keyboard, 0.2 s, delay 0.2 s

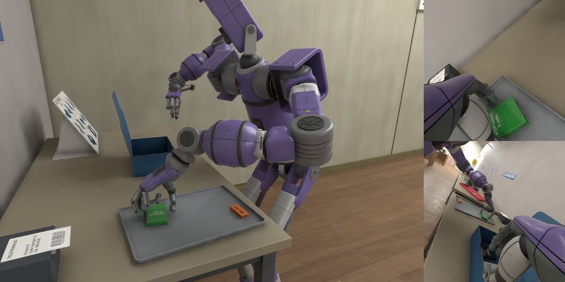R -173 258 1290, -2 94 -34, -5 -35 -94, 34, tips 15 22 124, 23 71 125, 6 71 125, -10 40 66. L -159 402 695, -1 100 0, 98 1 21, 71, tips 15 -4 125, 24 -90 126, 7 -89 126, -10 -40 66. Base. Camera 1230, 0 29 96, 100 1 0

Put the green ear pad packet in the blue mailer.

L> x2 thumb 0 -1 0 index 0 2 0 middle 0 3 0
